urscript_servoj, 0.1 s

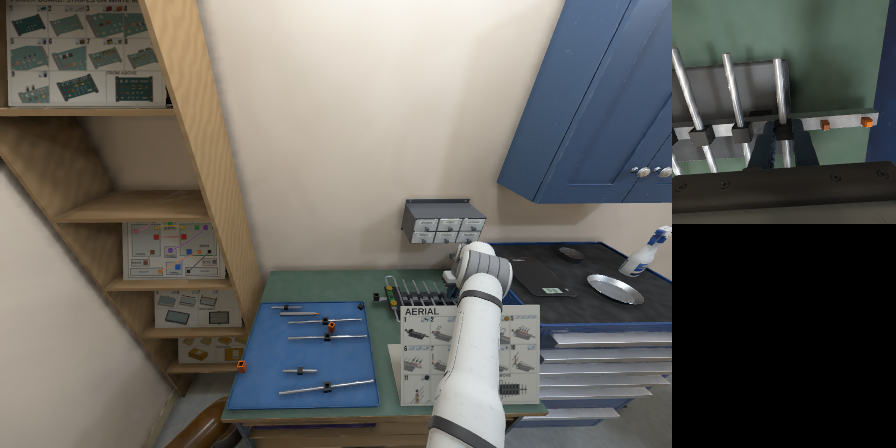R joints 30 67 56 0 57 -31, 678 -362 866, 0 0 -100, 0 -100 0, 17. Torso joints 564. Base. Camera 15 148 1619, 86 -2 -51, -2 -100 0
servoj([0.5306, 1.1626, 0.9771, 0.0020, 0.9994, -0.5348])
rq_move(215)
set_torso([0.564])
set_base([0.000, 0.000, 0.0000])

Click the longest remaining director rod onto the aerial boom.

servoj([0.5325, 1.1508, 0.9932, 0.0069, 0.9880, -0.5393])
rq_move(190)
